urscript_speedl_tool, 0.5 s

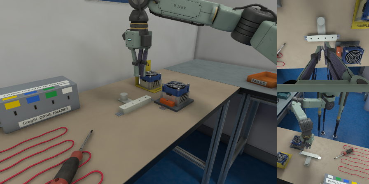R 2 175 603, 0 100 0, 75 0 66, 9. Base. Camera 1128, 0 40 92, 100 -1 0

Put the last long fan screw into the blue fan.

speedl(in_tool([-0.034, 0.239, -0.005, 0.00, -0.01, 0.09]), a=5)
rq_move(242)
set_base([0.000, 0.000, 0.000])
